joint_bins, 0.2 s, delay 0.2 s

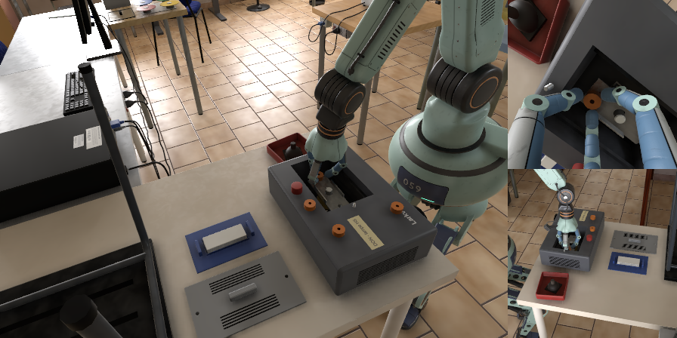R joints 17 5 129 -15 35 -80, 308 -150 82, -5 -20 -98, 24 95 -20, 28, tips 0 -23 146, 19 11 146, -19 11 146. Torso joints 138. Base. Camera 825 254 664, -46 -60 -65, -74 67 -9

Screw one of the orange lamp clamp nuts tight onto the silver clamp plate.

135 125 137 148 110 34 43 128 130 128 125 127 128 130 127 128 128 128 128 128
